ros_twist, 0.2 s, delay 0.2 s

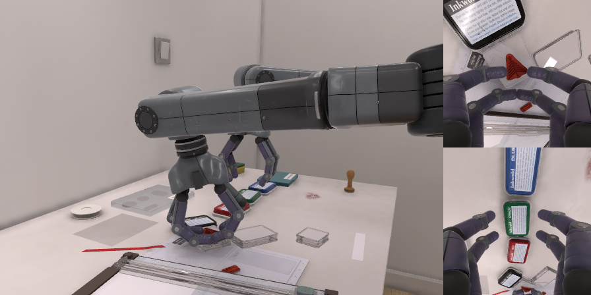R 801 -3 65, 0 0 -100, -100 -5 0, 76, tips 22 -48 176, 22 47 176, -22 47 176, -22 -47 176. L 739 321 19, -19 -11 -98, -86 -47 22, 30, tips 22 24 157, 22 -25 154, -22 -7 155, -22 8 155. Camera 420 934 331, 44 -88 -18, -89 -45 2

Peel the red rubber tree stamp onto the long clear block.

right_twist: {linear: {x: 0.000, y: 0.000, z: 0.000}, angular: {x: 0.00, y: 0.00, z: 0.00}}
right_gripper: {position: 0.076}
right_thumb: {thumb_x: 0.000, thumb_y: 0.000, thumb_z: 0.000}
right_index: {index_x: 0.000, index_y: 0.000, index_z: 0.000}
right_middle: {middle_x: 0.000, middle_y: 0.000, middle_z: 0.000}
right_ring: {ring_x: 0.000, ring_y: 0.000, ring_z: 0.000}
left_twist: {linear: {x: 0.001, y: -0.002, z: 0.033}, angular: {x: -0.01, y: 0.05, z: 0.00}}
left_gripper: {position: 0.015}
left_thumb: {thumb_x: 0.000, thumb_y: -0.007, thumb_z: -0.007}
left_index: {index_x: 0.000, index_y: 0.011, index_z: -0.003}
left_middle: {middle_x: 0.000, middle_y: 0.013, middle_z: -0.008}
left_ring: {ring_x: 0.000, ring_y: -0.006, ring_z: -0.005}
